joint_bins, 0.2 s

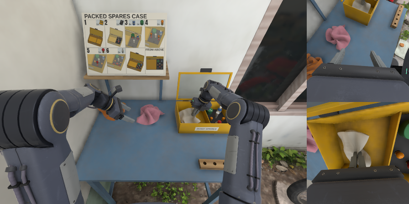R joints 7 57 -4 49 -2 73 -8, 640 -265 75, 1 25 -97, -1 -97 -25, 3. L joints -37 31 -51 96 50 62 -104, 514 122 206, 22 -60 -77, -94 -35 0, 79. Torso joints 476. Base. Head 0 41. Camera 58 -1 697, 75 0 -66, 0 -100 0

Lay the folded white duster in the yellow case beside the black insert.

131 129 128 128 128 127 125 0 128 128 128 128 128 128 128 184 128 128 128 128 128 128
